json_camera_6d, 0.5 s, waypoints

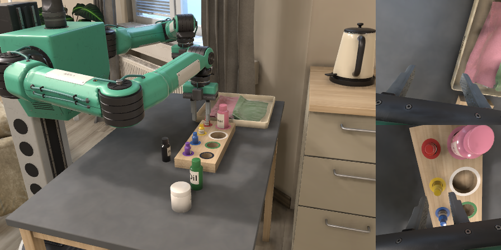R 46 -27 1179, 4 91 41, 95 9 -29, 36. L -5 -214 1440, 4 91 40, 95 9 -30, 79. Base. Camera 1355, -4 -91 -41
{"right": {"position": [0.046, -0.027, 1.179], "rotation": [0.299, -0.398, 0.868, 0.954, 0.090, -0.287], "gripper": 0.036}, "left": {"position": [-0.005, -0.214, 1.440], "rotation": [0.308, -0.393, 0.866, 0.951, 0.092, -0.296], "gripper": 0.079}, "base": [0.000, 0.000, 0.000]}

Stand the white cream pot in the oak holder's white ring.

{"right": {"position": [0.025, -0.020, 1.113], "rotation": [0.199, -0.404, 0.893, 0.979, 0.049, -0.196], "gripper": 0.042}, "left": {"position": [-0.005, -0.214, 1.440], "rotation": [0.308, -0.394, 0.866, 0.951, 0.092, -0.296], "gripper": 0.079}, "base": [0.000, 0.000, 0.000]}
